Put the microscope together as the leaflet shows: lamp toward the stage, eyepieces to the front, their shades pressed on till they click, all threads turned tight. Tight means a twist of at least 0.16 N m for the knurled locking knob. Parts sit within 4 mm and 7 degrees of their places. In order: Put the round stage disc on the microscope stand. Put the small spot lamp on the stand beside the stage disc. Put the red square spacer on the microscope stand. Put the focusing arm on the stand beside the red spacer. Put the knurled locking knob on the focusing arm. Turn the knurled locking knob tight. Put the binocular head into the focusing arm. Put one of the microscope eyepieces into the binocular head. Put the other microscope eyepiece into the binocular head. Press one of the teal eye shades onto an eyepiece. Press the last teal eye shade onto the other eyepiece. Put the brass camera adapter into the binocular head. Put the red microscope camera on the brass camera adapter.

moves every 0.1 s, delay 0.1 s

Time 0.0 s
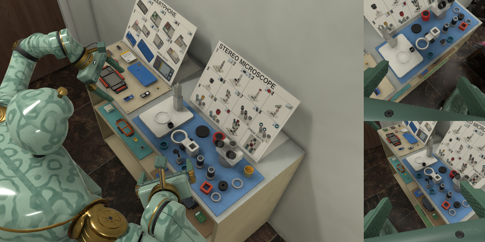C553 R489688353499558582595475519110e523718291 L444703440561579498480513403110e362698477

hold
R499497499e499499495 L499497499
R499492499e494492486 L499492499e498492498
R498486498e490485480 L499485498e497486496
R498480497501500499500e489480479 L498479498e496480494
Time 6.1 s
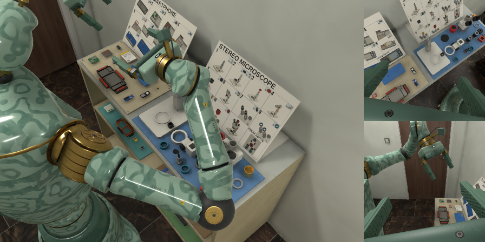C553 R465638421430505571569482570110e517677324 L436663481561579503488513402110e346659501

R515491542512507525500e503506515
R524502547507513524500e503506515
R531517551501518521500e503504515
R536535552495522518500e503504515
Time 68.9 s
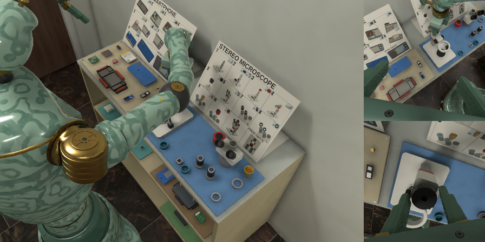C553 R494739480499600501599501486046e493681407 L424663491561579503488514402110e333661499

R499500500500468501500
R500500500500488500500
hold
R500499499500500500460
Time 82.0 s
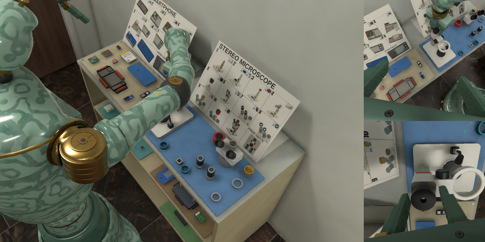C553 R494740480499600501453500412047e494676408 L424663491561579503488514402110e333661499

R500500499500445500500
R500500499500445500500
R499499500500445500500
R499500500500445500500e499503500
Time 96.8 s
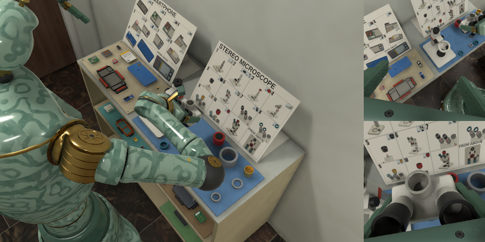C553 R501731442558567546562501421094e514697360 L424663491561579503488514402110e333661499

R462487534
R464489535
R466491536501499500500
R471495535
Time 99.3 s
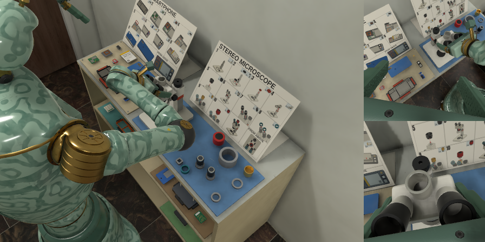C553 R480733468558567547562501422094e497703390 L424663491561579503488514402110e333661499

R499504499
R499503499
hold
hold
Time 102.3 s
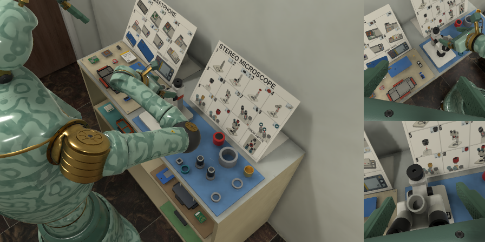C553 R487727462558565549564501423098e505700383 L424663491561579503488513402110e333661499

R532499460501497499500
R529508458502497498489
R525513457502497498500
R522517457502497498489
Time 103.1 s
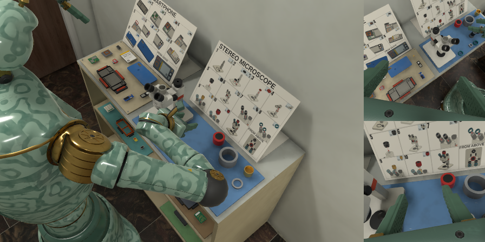C553 R507739427556559558571501430056e516691337 L424663491561579503488513402110e333661499

R512531461502497499500
R511534464501498499500
R509535469501498499500
R507532478
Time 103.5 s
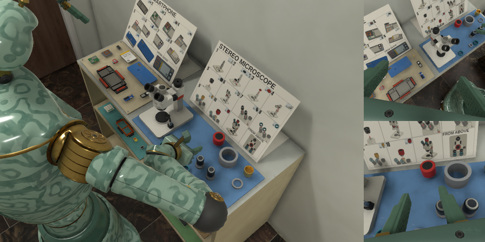C553 R512754412555557561573502432045e514689323 L424663491561579503488514402110e333661499

R506527487
R504518494
R501508498
hold
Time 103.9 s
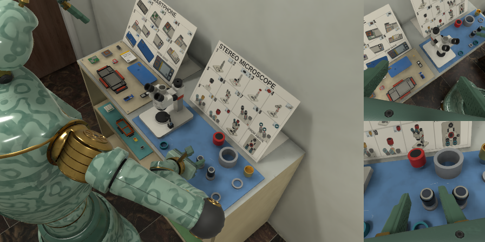C553 R514762408555557561574502432045e513691322 L424663491561579503488514402110e333661499

hold
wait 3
R501500501
hold
hold
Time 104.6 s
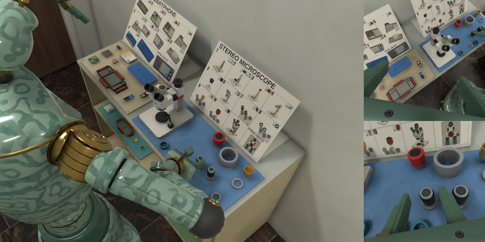C553 R514762409555557561574502432045e513691322 L424663491561579503488514402110e333661499

hold
R503508503
R506517507e501508512
R507520508
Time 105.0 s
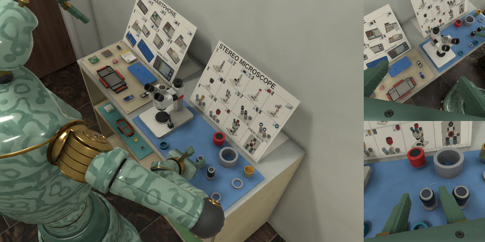C553 R515765410555557561574502432045e513693325 L424663491561579503488514402110e333661499

R507518507
R505516505
R503512504
R502506502
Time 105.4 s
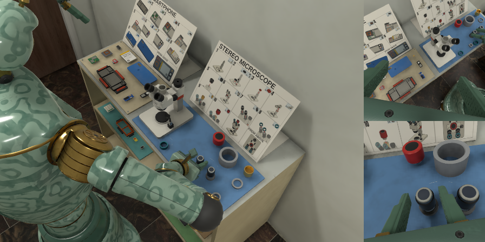C553 R518773413555557561574502432045e512697329 L424663491561579503488514402110e333661499

hold
hold
R500499500500500500460
R500499500500500500460
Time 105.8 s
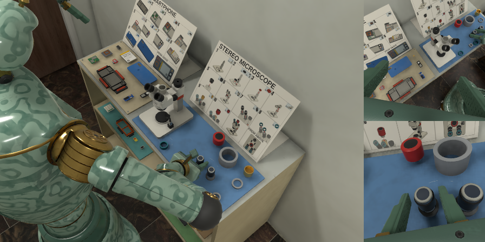C553 R518774413555557561574502432045e512697329 L424663491561579503488514402110e333661499

R500499500500500500467
hold
hold
R500492500
R500485500
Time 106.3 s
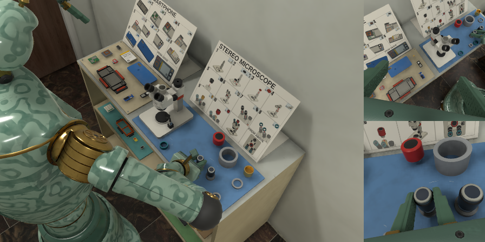C553 R518773413555557561574502432028e513696329 L424663491561579503488514402110e333661499

R499480500
R500479499
R500486499
hold
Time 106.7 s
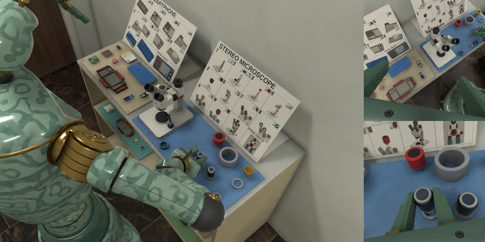C553 R518765413555557561574502432028e514692326 L424663491561579503488514402110e333661499

hold
hold
R499490505
R499479511500499499500
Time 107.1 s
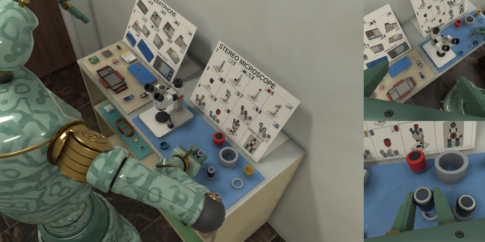C553 R518763414555557561574502432028e514692326 L424663491561579503488514402110e333661499

R498472520500497497500
R496468528500494494500
R492466535500491492500e506496519
R488466538501489490500
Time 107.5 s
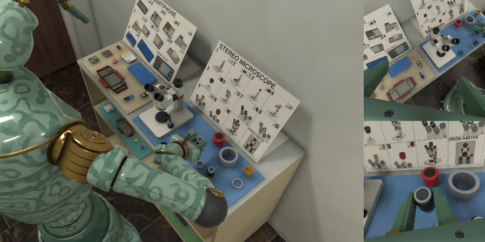C553 R516750425554553566579496439028e516690331 L424663491561579503488514402110e333661499

R485467539502488489500
R483469538502487489500
R480470537503487489500
R477472535504487489500
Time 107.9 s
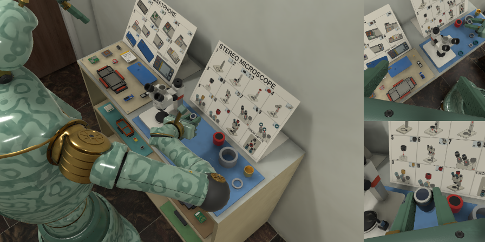C553 R509737441549543576587483454028e517690341 L424663491561579503488514402110e333661499

R474473533504487489500
R471474531504487489500e501499526
R467475530505487490500
R464477528505487490500
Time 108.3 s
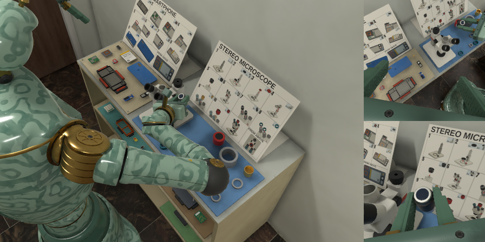C553 R497726455539530587591471470028e518691352 L424663491561579503488514402110e333661499

R459479525506487490500
R455481521506488491500
R452484515506489492500
R450488510505490493500e490509526
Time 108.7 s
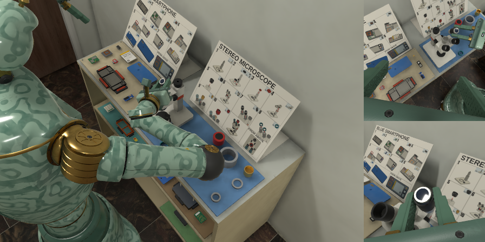C553 R478718465526519595590460483028e515694364 L424663491561579503488514402110e333661499

R453495503504493496500e487513523
R460502497502496498500e485518518
R474509495e488517510
R488512497
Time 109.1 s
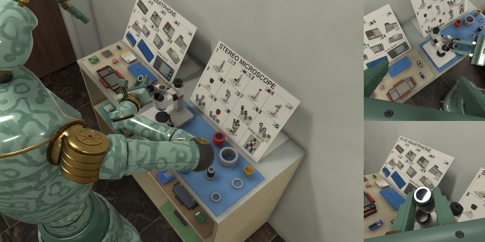C553 R462718465521514597589456487028e509700371 L424663491561579503488514402110e333661499

R496508499
R499503500
hold
hold
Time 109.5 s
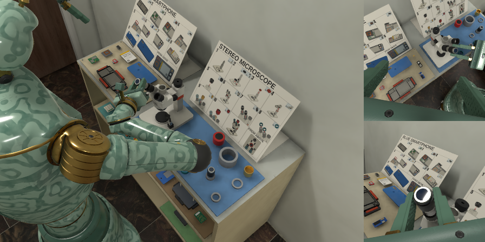C553 R461721465521514597589456488028e508702372 L424663491561579503488514402110e333661499

hold
R502501499501500501500
R503502499502499501500
R503503500
R502504501
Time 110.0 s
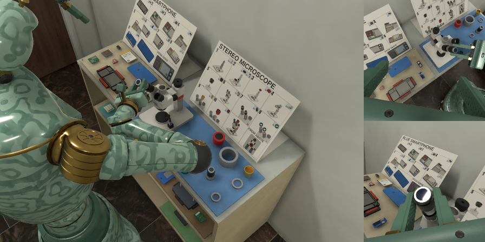C553 R462722465520513597590457488028e509702370 L424663491561579503488514402110e333661499

R502504502
R502505502
R502504502
R502504502
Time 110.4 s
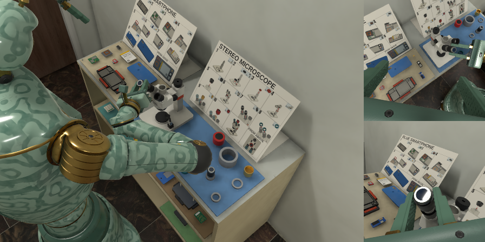C553 R463724466520513597590458488028e509702370 L424663491561579503488514402110e333661499

R502504502
R502504502
R502504501
R503504501
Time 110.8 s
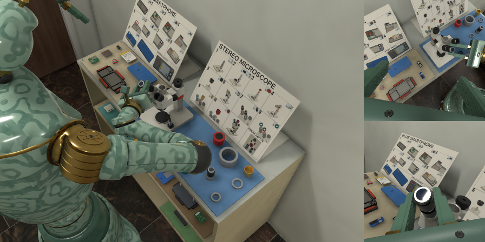C553 R464726467520513597590457488028e509702371 L424663491561579503488514402110e333661499

R503504502
R502504502
R501502501
hold
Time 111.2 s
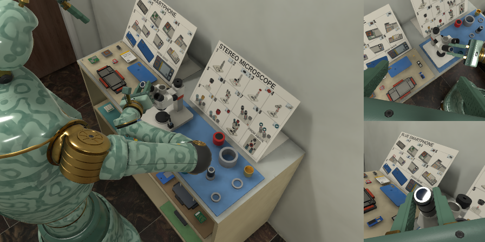C553 R465727467520513597590457487028e509702371 L424663491561579503488514402110e333661499

hold
hold
R500500500
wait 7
R500500500500500500510
hold
hold
